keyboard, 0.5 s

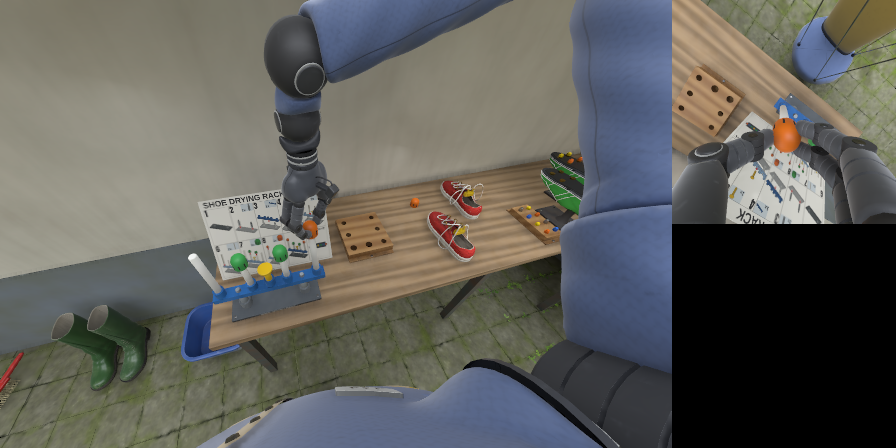R -67 426 389, -1 100 -2, -65 -2 -76, 23, tips 0 -22 175, 15 23 177, -15 23 177. Base. Head -10 47. Camera 763, 0 74 67, 100 0 0

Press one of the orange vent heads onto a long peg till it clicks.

> a2 f15 s4 x15
